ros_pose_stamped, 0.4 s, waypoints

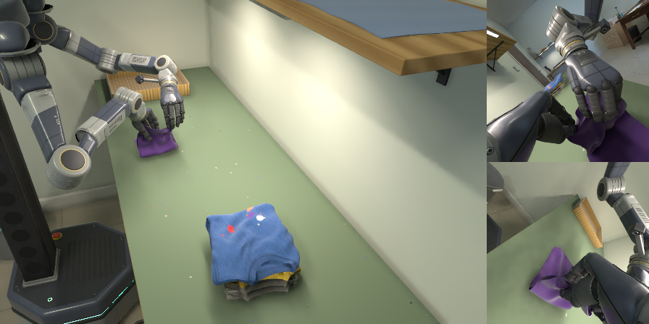R 389 -72 856, 33 2 -94, -5 100 0, 0, tips 14 35 125, 21 50 125, 4 50 126, -13 49 123, -27 49 109. L 469 -72 889, -2 -37 -93, 7 93 -37, 0, tips 15 -37 125, 20 -49 125, 5 -49 126, -13 -47 122, -28 -49 110. Base. Camera 336 -1324 1563, 26 79 -56, 95 -30 1
right_pose: {position: {x: 0.3886, y: -0.0722, z: 0.8558}, orientation: {x: -0.025, y: 0.986, z: 0.005, w: 0.167}}
right_gripper: {position: 0.0001}
right_thumb: {thumb_x: 0.0143, thumb_y: 0.0349, thumb_z: 0.1253}
right_index: {index_x: 0.0212, index_y: 0.0496, index_z: 0.1254}
right_middle: {middle_x: 0.0037, middle_y: 0.0504, middle_z: 0.1260}
right_ring: {ring_x: -0.0134, ring_y: 0.0490, ring_z: 0.1226}
right_little: {little_x: -0.0272, little_y: 0.0487, little_z: 0.1092}
left_pose: {position: {x: 0.4692, y: -0.0721, z: 0.8894}, orientation: {x: -0.036, y: -0.981, z: 0.190, w: 0.006}}
left_gripper: {position: 0.0000}
left_thumb: {thumb_x: 0.0146, thumb_y: -0.0375, thumb_z: 0.1251}
left_index: {index_x: 0.0198, index_y: -0.0487, index_z: 0.1250}
left_middle: {middle_x: 0.0045, middle_y: -0.0488, middle_z: 0.1260}
left_ring: {ring_x: -0.0125, ring_y: -0.0469, ring_z: 0.1218}
left_little: {little_x: -0.0276, little_y: -0.0490, little_z: 0.1096}
base: {forward: 0.0000, left: 0.0000, turn_left: 0.000}

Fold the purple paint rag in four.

right_pose: {position: {x: 0.3905, y: -0.0541, z: 0.8468}, orientation: {x: -0.017, y: 0.986, z: -0.045, w: 0.158}}
right_gripper: {position: 0.0000}
right_thumb: {thumb_x: 0.0169, thumb_y: 0.0579, thumb_z: 0.1171}
right_index: {index_x: 0.0198, index_y: 0.0383, index_z: 0.1206}
right_middle: {middle_x: 0.0045, middle_y: 0.0433, middle_z: 0.1223}
right_ring: {ring_x: -0.0128, ring_y: 0.0468, ring_z: 0.1216}
right_little: {little_x: -0.0271, little_y: 0.0485, little_z: 0.1091}
left_pose: {position: {x: 0.4713, y: -0.0515, z: 0.8791}, orientation: {x: -0.064, y: -0.980, z: 0.191, w: 0.013}}
left_thumb: {thumb_x: 0.0175, thumb_y: -0.0592, thumb_z: 0.1171}
left_index: {index_x: 0.0195, index_y: -0.0381, index_z: 0.1206}
left_middle: {middle_x: 0.0050, middle_y: -0.0426, middle_z: 0.1220}
left_ring: {ring_x: -0.0125, ring_y: -0.0472, ring_z: 0.1218}
left_little: {little_x: -0.0271, little_y: -0.0496, little_z: 0.1095}
base: {forward: 0.0000, left: -0.0001, turn_left: 0.000}
